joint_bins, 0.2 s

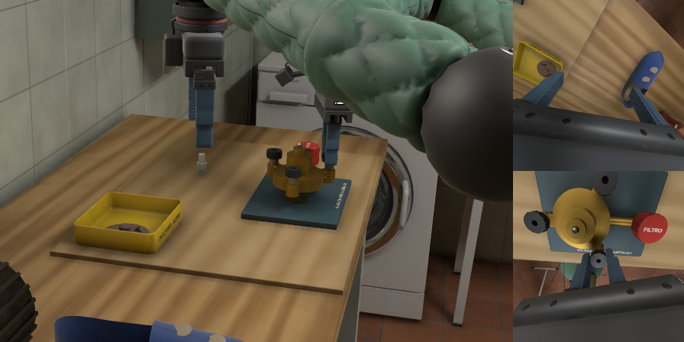R joints -46 104 53 136 101 -87 -120, 516 -368 99, 0 0 -100, -6 -100 0, 24. L joints 107 21 -87 92 -74 98 -108, 765 -57 247, 0 0 -100, 0 100 0, 110. Torso joints 563. Camera 854 987 553, -15 -93 -33, -99 14 4

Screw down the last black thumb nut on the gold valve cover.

126 128 130 128 127 128 211 41 128 128 128 128 128 128 128 255 128
